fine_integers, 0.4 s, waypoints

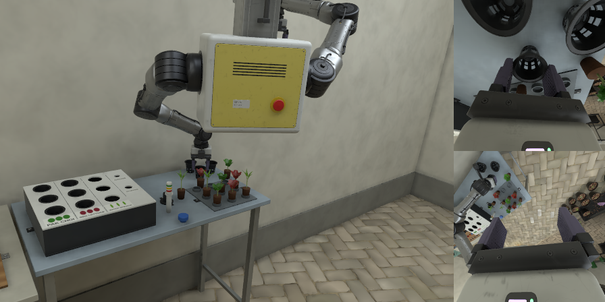R 545 -248 654, 0 0 -100, 0 -100 0, 94. L 515 61 62, 0 0 -100, -8 -100 0, 55. Base. Camera -1066 306 706, 92 -22 -33, -20 -98 7
54481,-24811,65395,31412,10,10,9400,51514,6146,6225,-31382,1313,16,5532,0,0,0

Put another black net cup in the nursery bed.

54471,-24767,65389,31412,9,15,9400,49687,10057,9009,-31375,1425,-45,5357,5,-5,-1
